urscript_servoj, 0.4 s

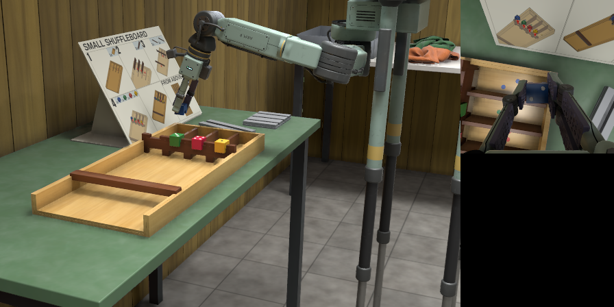R joints -102 95 77 108 86 81 -17, 623 361 113, 36 6 -93, 18 -98 1, 30. Torso joints 608. Base. Camera -248 1984 543, 38 -87 -30, -91 -41 1
servoj([-1.7889, 1.6642, 1.3359, 1.8869, 1.5076, 1.4096, -0.3031])
rq_move(190)
set_torso([0.608])
set_base([0.000, 0.000, 0.0000])

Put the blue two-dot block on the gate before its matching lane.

servoj([-1.7271, 1.6571, 1.3478, 1.5166, 1.4447, 1.4822, 0.1632])
rq_move(253)
